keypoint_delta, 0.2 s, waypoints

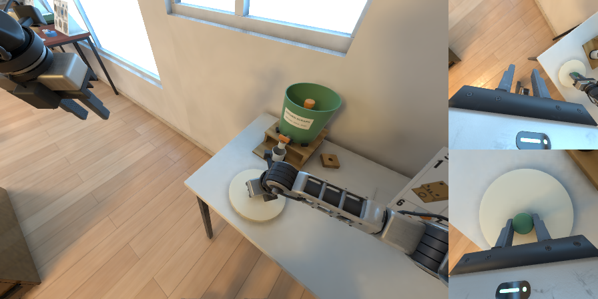R 118 547 292, -9 94 34, 97 0 24, 39. L -269 214 288, 0 94 34, 100 0 1, 35. Base. Head 0 49. Camera 581, 0 75 66, 100 0 0

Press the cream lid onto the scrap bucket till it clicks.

R501473504509501502493501498 L500500500 E501500
